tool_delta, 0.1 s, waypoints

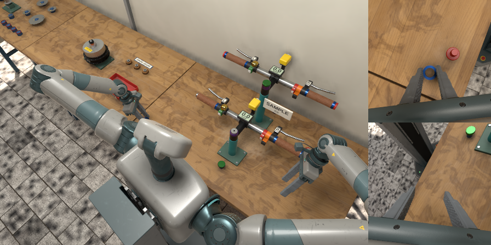R 298 1108 443, -47 86 -19, 31 36 88, 71. L -327 1262 918, 34 94 -6, -17 0 -99, 31. Base. Camera 1279, -8 82 57, 100 9 0

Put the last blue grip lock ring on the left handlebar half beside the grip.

R500500500500500500500 L510500472500500500469 B500500499
